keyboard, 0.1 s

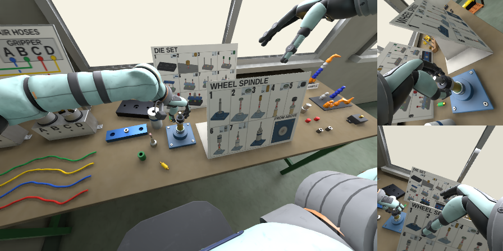R 196 105 310, -47 88 -3, -7 0 100, 81, tips 13 -10 103, 18 89 104, 3 90 105. L -18 363 322, -1 100 0, -82 -1 -58, 34, tips 12 -16 104, 21 -63 106, 5 -63 105. Base. Head -19 44. Camera 490, 4 79 62, 100 -5 0

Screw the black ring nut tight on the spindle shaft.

R> d1 L> s1 q12 index -1 0 0
